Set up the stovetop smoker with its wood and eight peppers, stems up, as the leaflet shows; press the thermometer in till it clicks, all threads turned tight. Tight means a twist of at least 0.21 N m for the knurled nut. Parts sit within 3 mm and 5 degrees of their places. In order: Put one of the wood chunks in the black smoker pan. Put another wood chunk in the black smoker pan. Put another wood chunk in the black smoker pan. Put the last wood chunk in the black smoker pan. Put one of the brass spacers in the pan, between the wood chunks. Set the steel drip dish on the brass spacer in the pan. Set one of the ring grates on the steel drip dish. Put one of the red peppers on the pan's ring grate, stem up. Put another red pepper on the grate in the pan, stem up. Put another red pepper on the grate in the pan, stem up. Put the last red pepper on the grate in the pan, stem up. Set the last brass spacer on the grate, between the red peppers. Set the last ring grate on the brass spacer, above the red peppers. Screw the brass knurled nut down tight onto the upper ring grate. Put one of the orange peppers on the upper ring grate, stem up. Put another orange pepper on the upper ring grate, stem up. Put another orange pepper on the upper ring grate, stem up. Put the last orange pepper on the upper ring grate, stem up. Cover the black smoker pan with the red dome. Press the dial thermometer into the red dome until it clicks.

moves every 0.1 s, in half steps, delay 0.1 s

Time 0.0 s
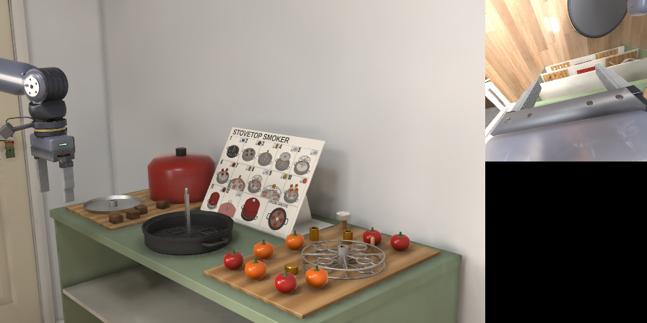C512 R399582553499600500433499574110e327502590

hold
B501498500
B503492500
B506483499
B509474499
B513465499
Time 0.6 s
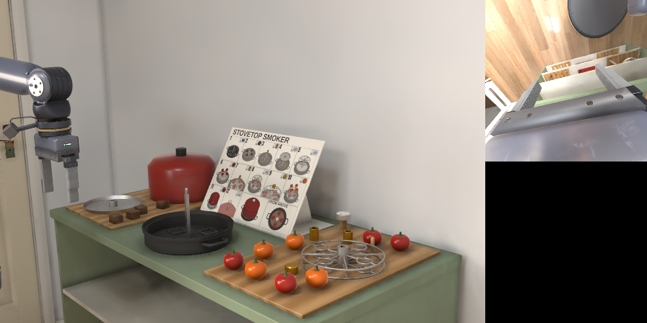C512 R407582548499600500433499575110e333502586

B515459498
B517452498
B519447498
B521442498
B523438498
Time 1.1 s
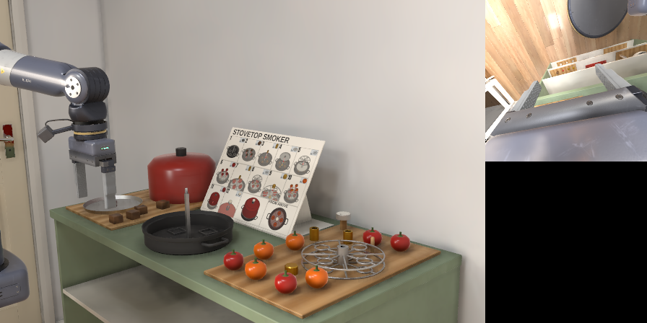C512 R433582533499600500434499575110e358502572

B523436497
B524434497
B524435497
B524435498
B522438498
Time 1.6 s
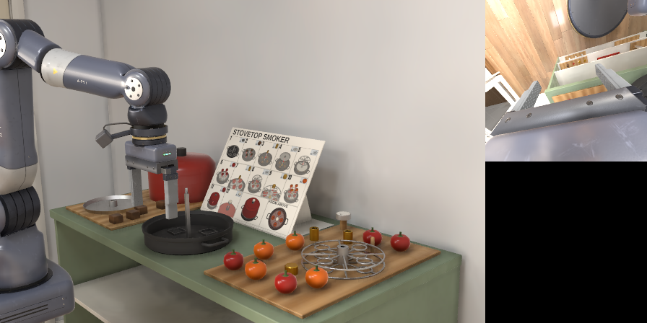C512 R465582514499600501435499576110e391502554

B521440498
B520446498
B518451498
B515458498
B513465498
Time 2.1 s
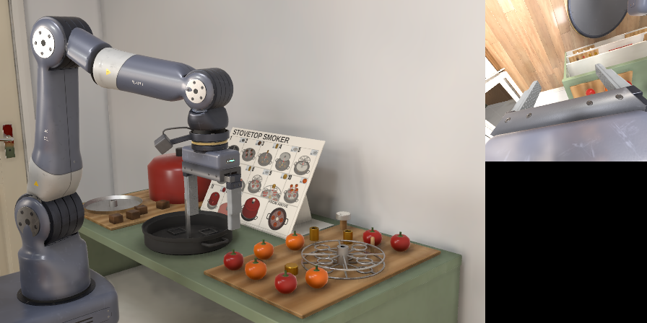C512 R488583500499600501435499576110e417502539

B510473499
B507481500
B504489500
hold
hold
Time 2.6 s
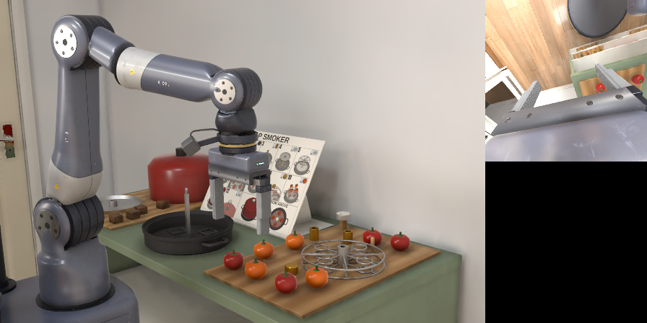C512 R497582495499600501435499576110e426502534

hold
R500500500
hold
hold
R500484500
R498470502500500500496
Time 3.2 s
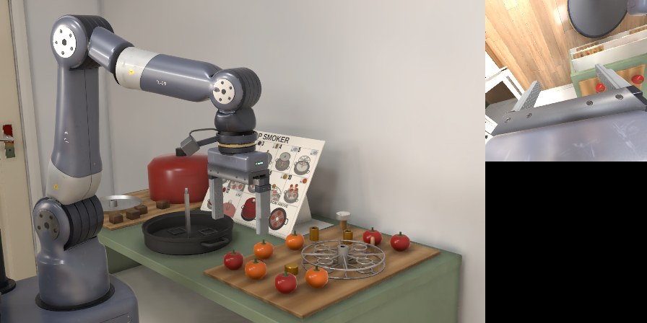C512 R497581495499600501435499576110e425502534

R495460510
R490458525498500500500
R477472558
R462492589500498498497
R454508608
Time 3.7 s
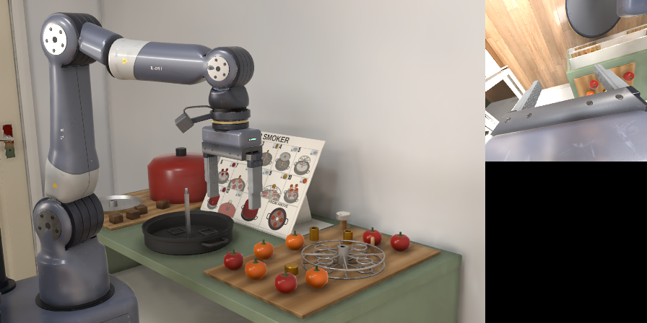C512 R490574510500600500435501576103e416500540

R452518612502498500497
R451524614
R451528616502498500496
R451528616
R453526614502498500497
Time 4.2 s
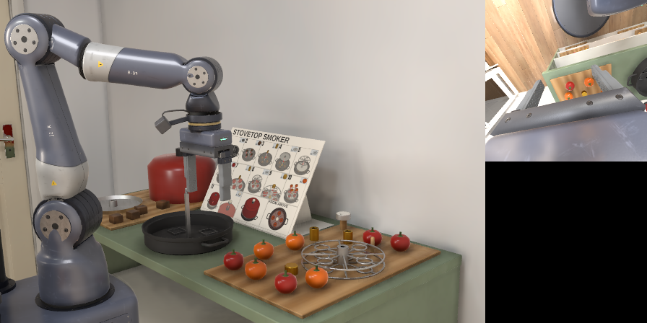C512 R478580537500600499434501575096e397500545

R453528614
R451528616502498500496
R451528616
R451528616502498500497
R453528614504498502500
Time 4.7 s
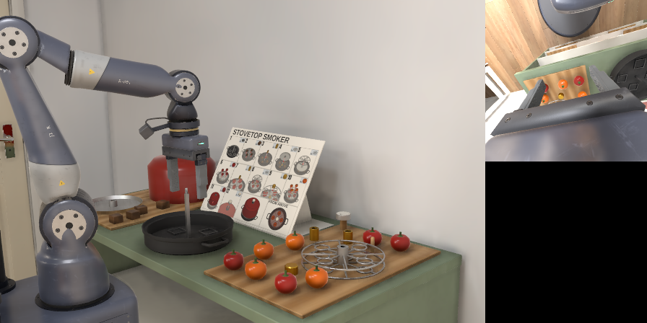C512 R464588571501600499432501574086e392501537

R453528616504498502497
R451528618
R449528618502498500496
R451528618
R451528616504498502497
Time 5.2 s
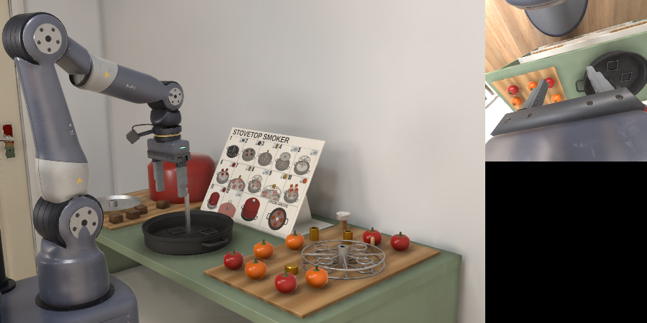C512 R452595599501600499431502573079e405500540

R451528616
R453526616502498502497
R453528616
R451528618502498500496
R449528616
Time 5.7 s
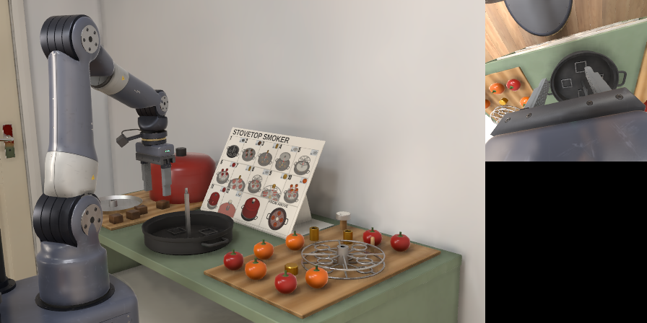C512 R439602630500600499430501572069e414501561

R451528616504498500497
R453528614
R453528614502498502496
R451528616
R451528614502498500497
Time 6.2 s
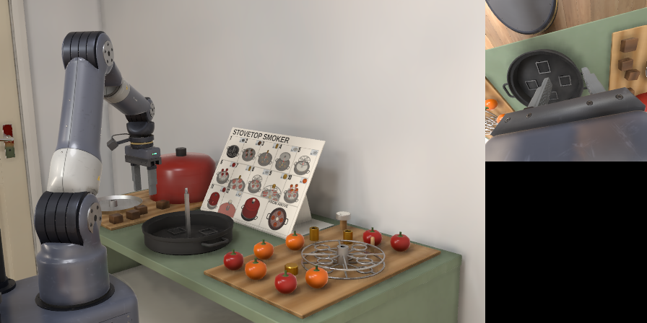C512 R426610661500600499429501571062e415511587

R451528614
R454528612502498500495
R454530610
R454532606
R462538589
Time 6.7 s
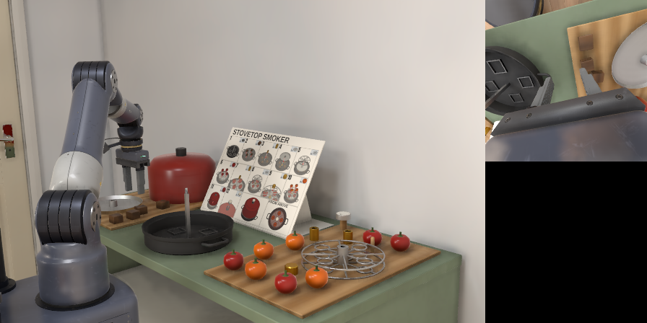C512 R413618691501600499428501570054e410530612

R474544566
R487542537502498502500
R495534514
R500518502502500500500
hold
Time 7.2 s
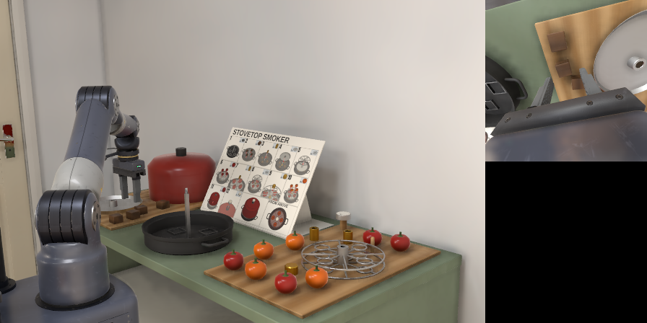C512 R409627701500600500428500569054e408541620

hold
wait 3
R500498496
hold
R500496496
hold
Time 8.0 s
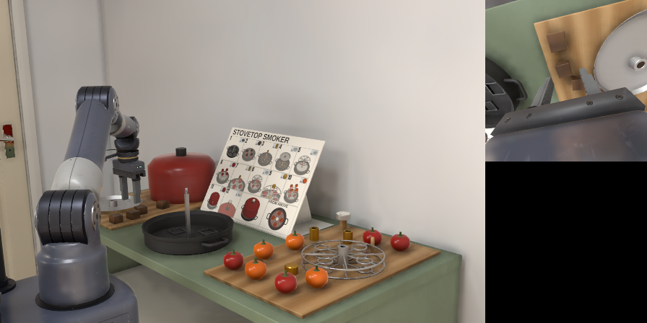C512 R409627700500600500428500569054e409541620

hold
hold
R510510499
R516524499500502500500
R514538499
R504544498
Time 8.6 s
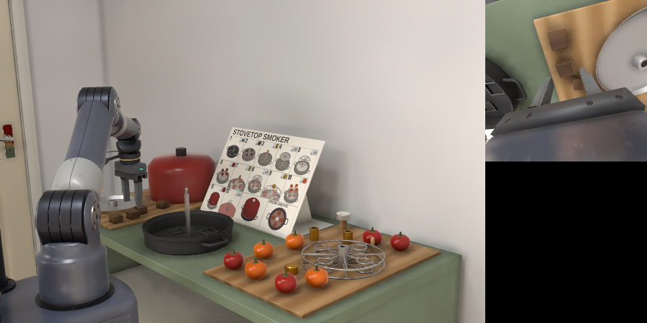C512 R411632701500600500429500570054e410543622

R500536498
R498526496
R500512498
hold
hold
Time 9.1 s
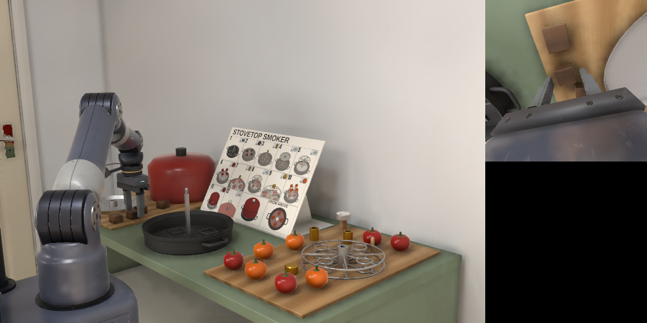C512 R411638701500600500429500570054e410546623

R500496498500500500472
hold
hold
hold
hold
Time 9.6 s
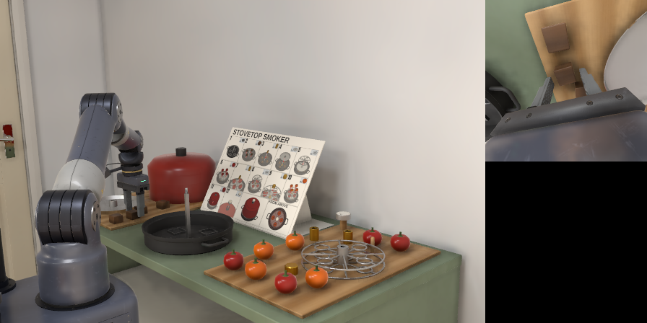C512 R411638701500600500429500570042e410546623

hold
hold
hold
hold
R500498496500500500493
R500498496500500500504
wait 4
R500484498
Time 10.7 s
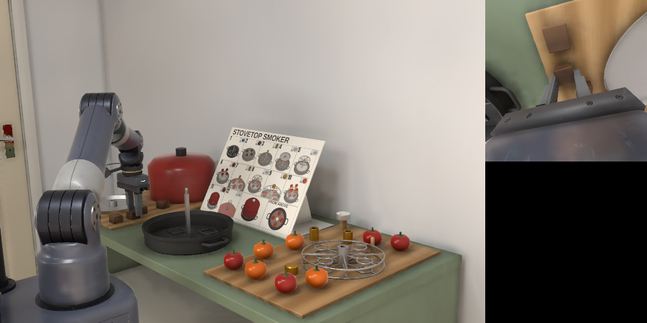C512 R411638700500600500429500570032e410546623

R500464498
R500434498
R500410496
R503388494500498500500
R507378489500494500500
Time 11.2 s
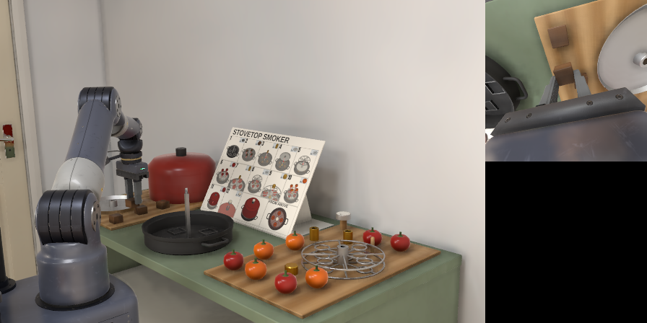C512 R412619700500600500428500569032e410539619

R525380470500482500500
R543392450500470500500
R560414431500458500500
R572438418498450500500
R583460409498444500500
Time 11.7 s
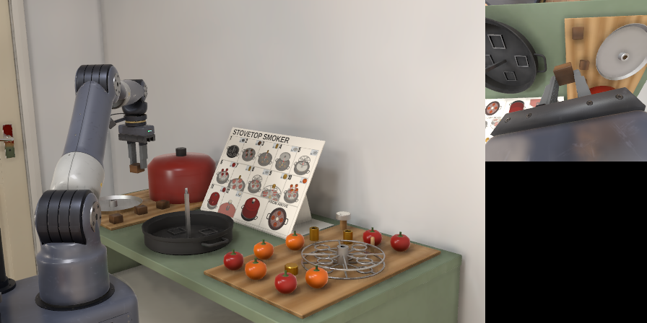C512 R424594686500600501410499544032e415522603

R585476405498442498500
R587486403498440498500
R585494405498440498500
R587500403500438498500
R585504405500440500500
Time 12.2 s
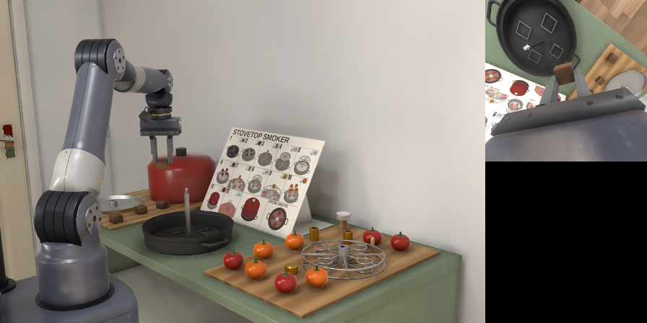C512 R447591661500600500401500490032e421510584

R581510409498442500500
R576518417498446498500
R569532422500452498500
R558544435500460498500
R538562459498474498500
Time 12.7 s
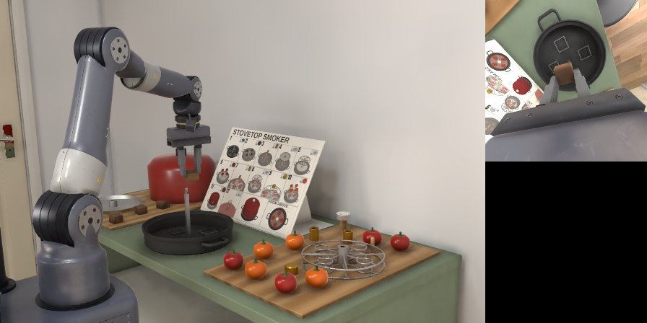C512 R465596641499600500414500448032e426506573

R520578480498486500500
R505586494
R500588498
R500582500
R500574498
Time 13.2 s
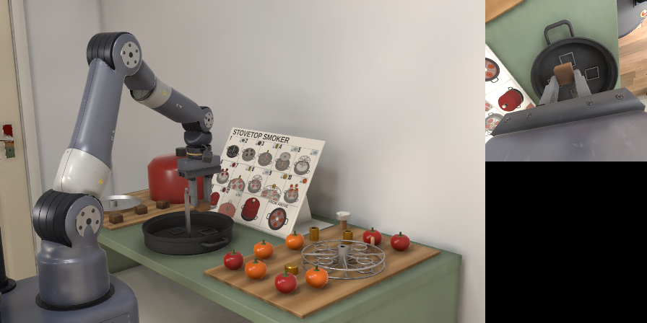C512 R469620637500600499420499440032e432511581

R500556498
R500536498
R500518498
hold
hold
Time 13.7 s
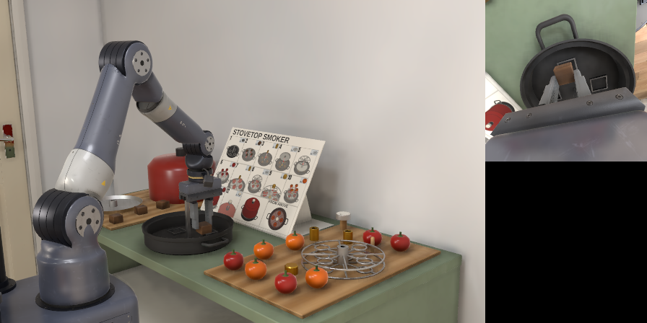C512 R469629637500600499420499440032e435514585

hold
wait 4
R492514501
R484530503502498498500
R488534503
R494528501500500500500
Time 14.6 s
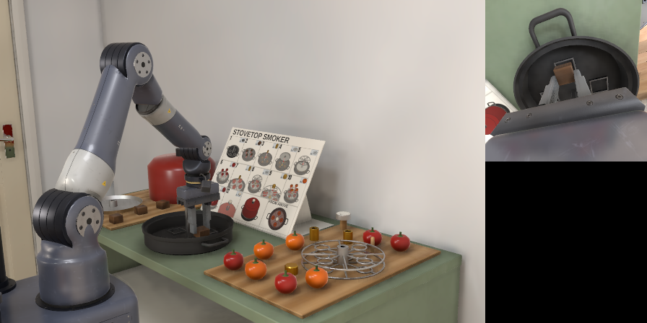C512 R467634638501600500420501440032e435515588

R498524498
R500516498
R500508498
R500502498500500500512
hold
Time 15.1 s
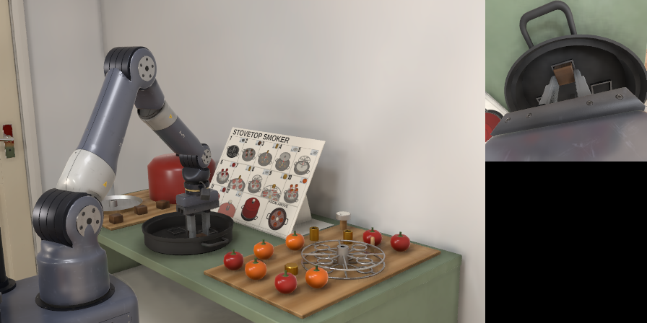C512 R467638638500600499420500440035e437517590

hold
hold
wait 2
R500484498
R500466498
R500446498
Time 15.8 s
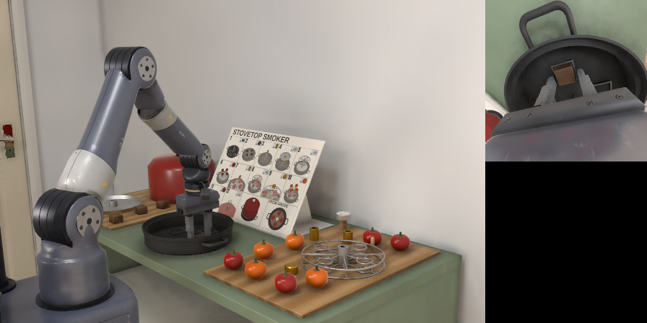C512 R467635638500600500420500440044e436516588

R498428498
R496404500
R493386507
R482384522
R466394541
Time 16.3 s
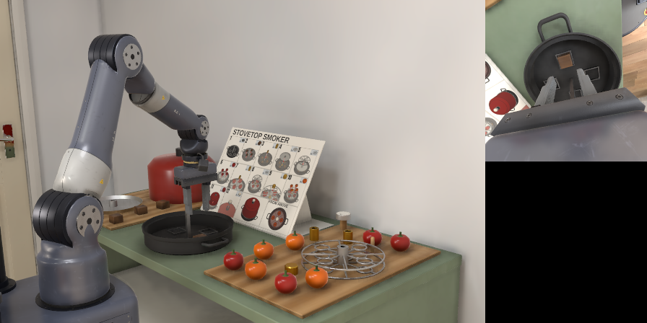C512 R465609641500600500420500440044e428508578

R450418562
R438436581500502500506
R431458592
R427474596
R427488596
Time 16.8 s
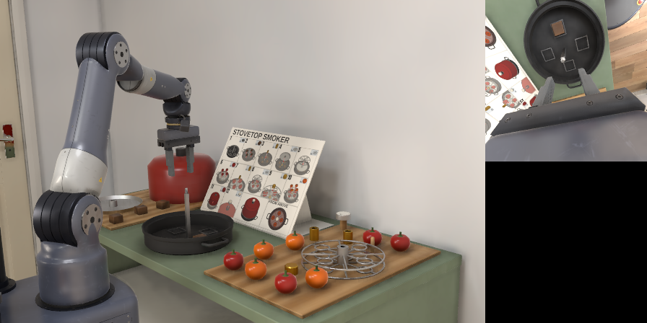C512 R451594660501600500419500441050e422511586

R427494596502502502500
R427500596
R429504594502500500504
R432510590502500500500
R434518588
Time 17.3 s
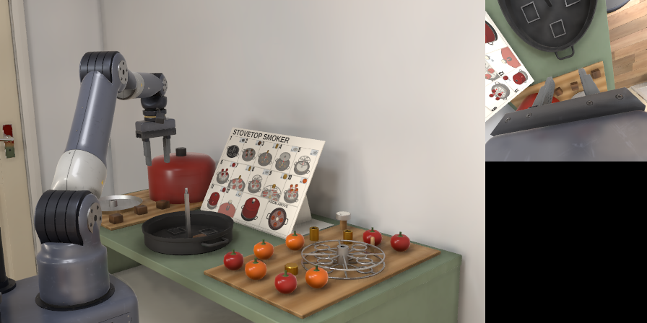C512 R429594689501600500419500441054e417525606

R436530583
R443542575500502500500
R452556562
R461570549
R473578534
